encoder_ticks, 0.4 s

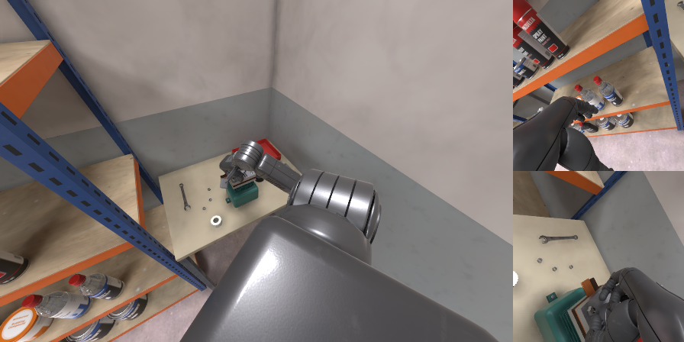R joints -11 37 15 130 24 -86 10, 347 -403 189, -1 -22 -97, 100 -6 0, 12, tips 17 28 106, 18 66 108, 6 44 74, -10 40 66, -21 40 59. L joints -11 6 -3 136 5 -88 3, 329 198 143, 0 0 -100, -100 8 0, 96, tips 15 12 123, 21 -106 124, 4 -106 125, -13 -107 122, -28 -104 102. Torso joints 384. Base. Head -58 47. Camera 31 -69 715, 36 -57 -74, -85 -53 0
1925,2467,2222,3532,2317,1066,2156,12,17,28,106,18,66,108,6,44,74,-10,40,66,-21,40,59,1926,2121,2011,3596,2103,1051,2083,96,15,12,123,21,-106,124,4,-106,125,-13,-107,122,-28,-104,102,384,0,0,2048,1387,2587

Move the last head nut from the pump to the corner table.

1863,2521,2271,3496,2491,1188,1980,12,17,28,106,18,67,108,6,44,74,-10,40,65,-21,40,59,1926,2121,2011,3596,2103,1051,2083,96,15,12,123,21,-106,124,4,-106,125,-13,-107,122,-28,-104,102,384,0,0,2048,1388,2587
